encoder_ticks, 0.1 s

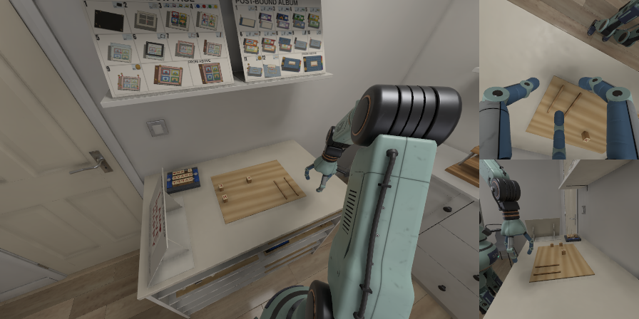R joints 44 30 99 5 48 -131, 367 -356 147, 0 0 -100, 10 99 0, 71, tips 0 -43 147, 38 21 147, -38 22 147. Torso joints 311. Base. Camera 47 177 722, 70 -29 -65, -39 -92 0
2548,2386,3171,2104,2594,554,71,0,-43,147,38,21,147,-38,22,147,311,0,0,2048

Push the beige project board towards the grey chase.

done
